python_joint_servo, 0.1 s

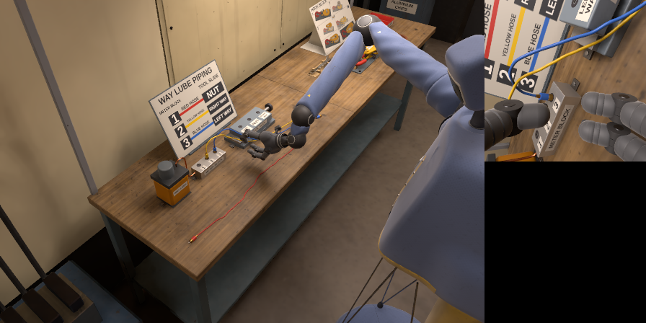R joints 99 30 -126 118 -32 -64 -46, 853 -67 106, 87 9 -49, -45 -30 -84, 28, tips 0 -26 158, 15 24 160, -15 24 160. Torso joints 765. Base. Camera 3 1018 1294, 46 -57 -68, -79 -61 -2
arm.servo_j([1.728, 0.528, -2.194, 2.051, -0.552, -1.123, -0.803])
arm.gripper.move(0.028)
arm.move_thumb(0.000, -0.026, 0.158)
arm.move_index(0.015, 0.024, 0.160)
arm.move_middle(-0.015, 0.024, 0.160)
torso.move(0.765)
base.move(0.000, 0.000, 0.000)

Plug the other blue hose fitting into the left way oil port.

arm.servo_j([1.714, 0.652, -2.108, 2.079, -0.633, -0.977, -0.598])
arm.move_index(0.015, 0.025, 0.160)
arm.move_middle(-0.015, 0.025, 0.160)
